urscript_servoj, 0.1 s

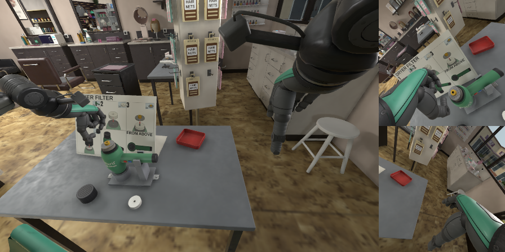R joints 121 35 -83 120 -100 94 -96, 425 -24 355, 0 0 -100, 100 0 0, 96, tips 15 -12 123, 21 106 124, 4 106 125, -13 107 122, -28 104 102. L joints 113 112 -95 124 73 -69 29, 393 480 236, -1 0 -100, -96 -28 1, 15, tips 16 -24 107, 17 -66 107, 6 -43 74, -10 -40 66, -21 -39 59. Torso joints 235. Base. Camera 145 34 542, 74 33 -59, 37 -93 -5
servoj([2.1131, 0.6023, -1.4557, 2.0931, -1.7519, 1.6493, -1.6696]) # right
rq_move(0) # right
set_thumb([0.015, -0.012, 0.123]) # right
set_index([0.021, 0.106, 0.124]) # right
set_middle([0.004, 0.106, 0.125]) # right
set_ring([-0.013, 0.107, 0.122]) # right
set_little([-0.028, 0.104, 0.102]) # right
servoj([1.9771, 1.9629, -1.6547, 2.1614, 1.2785, -1.2016, 0.5101]) # left
rq_move(214) # left
set_thumb([0.016, -0.024, 0.107]) # left
set_index([0.017, -0.066, 0.107]) # left
set_middle([0.006, -0.043, 0.074]) # left
set_ring([-0.010, -0.040, 0.066]) # left
set_little([-0.021, -0.039, 0.059]) # left
set_torso([0.235])
set_base([0.000, 0.000, 0.0000])

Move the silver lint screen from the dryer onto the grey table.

servoj([1.9529, 1.9572, -1.6877, 2.1802, 1.2524, -1.1518, 0.5355]) # left
rq_move(221) # left
set_thumb([0.017, -0.027, 0.107]) # left
set_index([0.017, -0.066, 0.108]) # left
set_little([-0.021, -0.039, 0.060]) # left
set_base([0.000, 0.000, -0.0003])
